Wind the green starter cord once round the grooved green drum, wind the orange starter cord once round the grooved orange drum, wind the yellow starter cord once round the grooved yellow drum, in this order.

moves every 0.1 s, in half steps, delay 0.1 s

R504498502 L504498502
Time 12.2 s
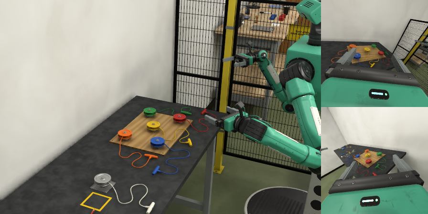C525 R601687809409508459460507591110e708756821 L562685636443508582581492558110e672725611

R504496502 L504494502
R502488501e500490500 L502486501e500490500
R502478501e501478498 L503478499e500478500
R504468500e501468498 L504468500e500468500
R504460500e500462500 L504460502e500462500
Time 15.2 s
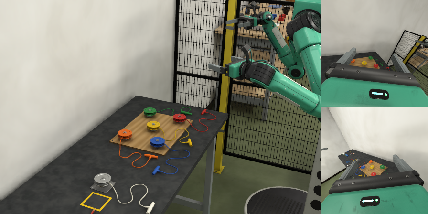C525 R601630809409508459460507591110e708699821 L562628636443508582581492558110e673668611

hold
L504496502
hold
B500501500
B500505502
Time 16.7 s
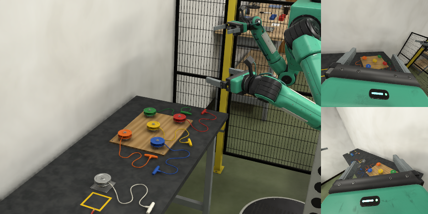C525 R577630766413508451451507587110e682699788 L554628590435508576576492565110e666668575

B498563523
B498565524
B498567524
B498569525
B497569525
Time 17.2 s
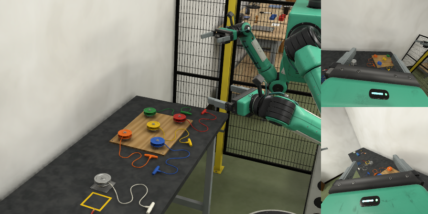C525 R557630722418508443444507582110e659699754 L550628545429508570569492572110e664668540

B497569525
B498568525
B498567525
B498565524
B498562522
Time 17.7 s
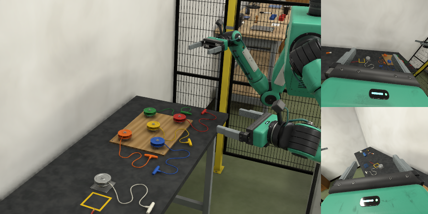C525 R542630680423508436437507577110e644699724 L551628502423508563563492577110e664668512

B498559521
R505498504 B498555520
B498550519
B499545517
B499541515
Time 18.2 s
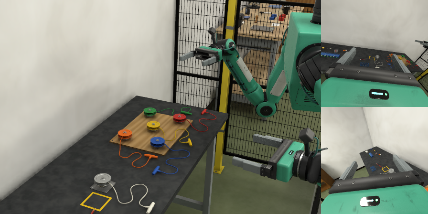C525 R532630638429508430431507572110e628699687 L555628461418508557556492582110e667668477

B499535512
B499529510
B500523508
B500516506
B500509504
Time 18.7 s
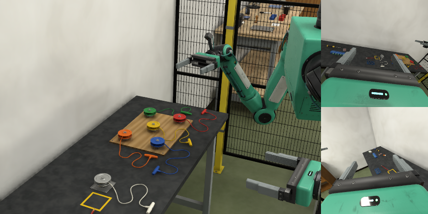C525 R528630619431508428428507569110e622699671 L558628443416508554553492584110e670668463

hold
hold
hold
hold
hold
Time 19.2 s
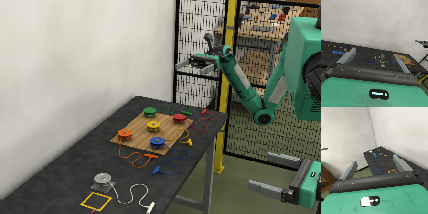C525 R528630618432508427428507569110e622699670 L558628443416508554553492584110e670668462

hold
R503500503
R504502506499498502500
R505504504498494504500
R504506502498492505500e512500516
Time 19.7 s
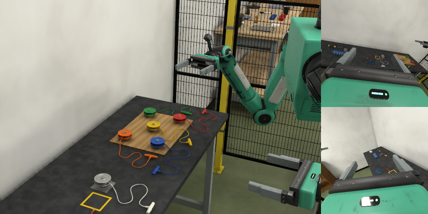C525 R528630618432507427427507568110e622699670 L558628443416508554553492584110e670668462

R504508502495490506500
R504508506492490508500e520498524
R503510512491490511500e523498532
R501512518489490510500e527496534
R497514527486494511500e530494535
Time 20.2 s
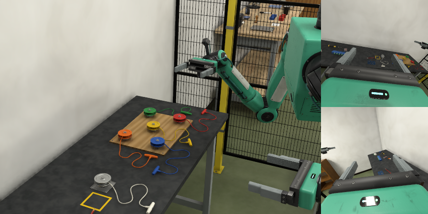C525 R528634620440496420420505560110e628698678 L558628443416508554553492584110e670669462

R493514536484498511500e533492539
R490516546481500509500e534490541
R485518559479506508500e537488545
R476526574478514505500e541486547
R469534589479520504500e542482547
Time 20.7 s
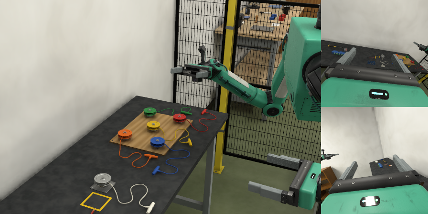C525 R523639634438478424421509561110e638695690 L558628443416508554553492584110e670669462

R464542605480526500500e542478547
R461552621482534496500e542476549
R460564633484540491500e543472550
R462578645489544484500e542470549
R468592654495548478500e540466548
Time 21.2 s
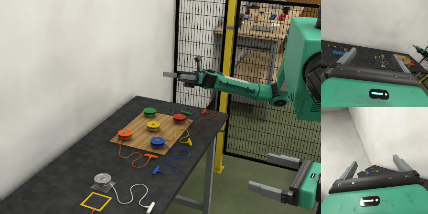C525 R514653663419471448442522578110e647690701 L558628443416508554553492584110e670668462

R478606661497548472500e540464548
R489614666501548468500e536462547
R505620666506548463500e534460546
R520622660510544458500
R536624654511540455500
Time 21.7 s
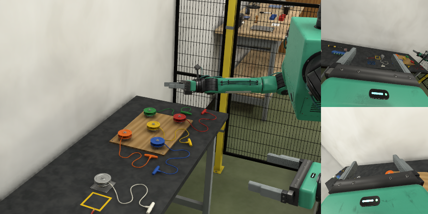C525 R511687711400503492494529595110e659677716 L558628443416508554553492584110e670668462

R548618646510536454500e525460537
R559610634510532454500e520462533
R567600620508526453500e517460530
R573588607507520455500e516462527
R574576594505516459500e513466525
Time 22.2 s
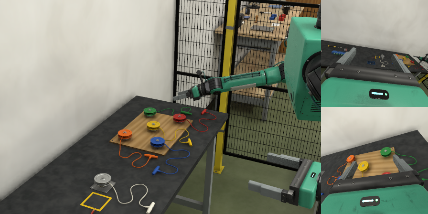C525 R527716747412543520530516594110e664666725 L558628443416508554553492584110e670668462

R572566580505514460500e510470522
R567552565504512467500e507472518
R560542553502508470500e506476516
R551532543500506476500e505480513
R541522531499504482500e504484511
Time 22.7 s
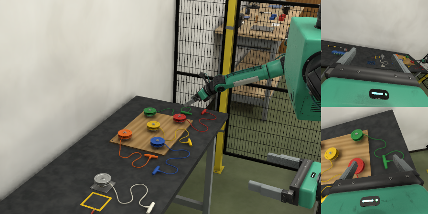C525 R544730764431566529541503591110e667659730 L558628443416508554553492584110e670668462

R530514522499504487500e501488507
R518508513500502491500e500494504
Re499498502
R503500499
hold
hold
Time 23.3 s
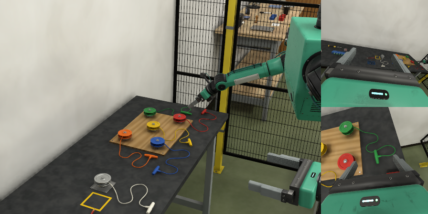C525 R548732767436571530543500590110e667657731 L558628443416508554553492584110e670668462

hold
hold
hold
R503496499
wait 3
R494510504500498500460
R487520510500498500460
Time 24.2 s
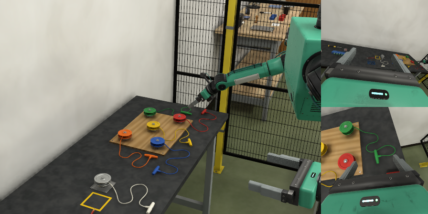C525 R548733768436571529542500591098e666657732 L558628443416508554553492584110e670668462

R484524512500496500460e470498508
R487526510500494500464e469486515
R490526509502494501500e470488513
R490526507e470494508
R494528504500498500500
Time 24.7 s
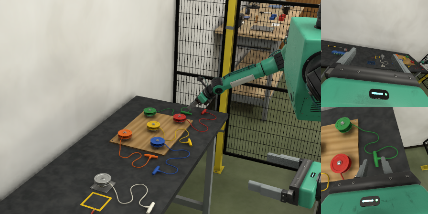C525 R544741770435570527538500592040e658656734 L558628443416508554553492584110e670668462

R498528504
R500528500
R500526500e484506497
R500522500e482500501
R502516501
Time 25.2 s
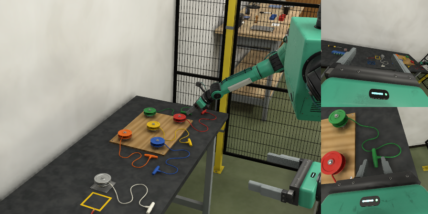C525 R543748771434571527538500593040e653658734 L558628443416508554553492584110e670668462

R503510499
R503502499
hold
R502496501500500500460
hold
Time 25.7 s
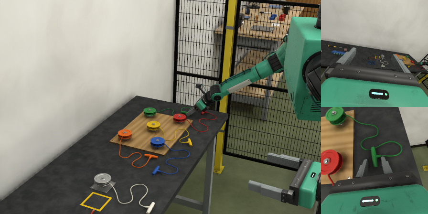C525 R543750771435571527538500593028e652658733 L558628443416508554553492584110e670668462

hold
hold
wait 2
R503470499
R505440498
R512416497500502500500
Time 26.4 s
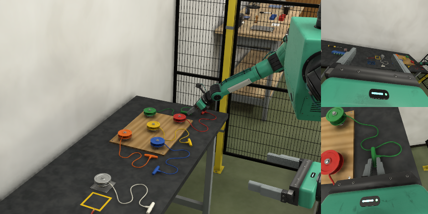C525 R543745771435571527538500593013e655654735 L558628443416508554553492584110e670668462

R516400494500506500500e547448521
R521392492500514500500
R525392489502522501500
R530394487502528501500e549468504
R534398487502532501500
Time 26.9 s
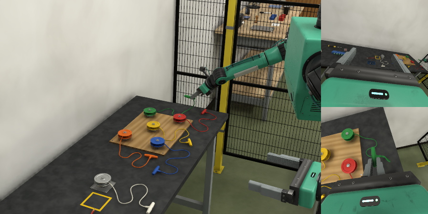C525 R548718769438570535549499587013e668642739 L558628443416508554553492584110e670668462

R538402484502536501500
R539408482504538502500e533500491
R541412481504540502500e528514486
R543414478502540501500e518514488
R545414472502538501500
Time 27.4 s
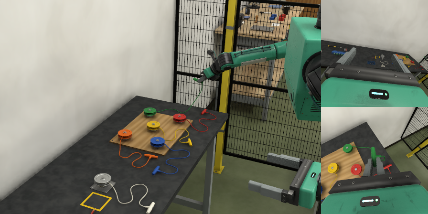C525 R558693764453568555575499566013e677641737 L558628443416508554553492584110e670668462

R547414468502536501500
R547414459502534501500
R541414448502530501500
R522420435500522500500
R503430425500514500500
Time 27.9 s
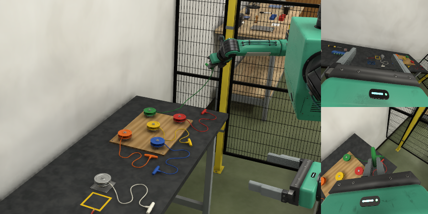C525 R570669752470567568591500541013e674639739 L558628443416508554553492584110e670668462

R480446417501500498500e430456534
R460462412501488498500e418428540
R459478425498484499500e428424534
R467488441498484499500e449480512
R471494448498484499500
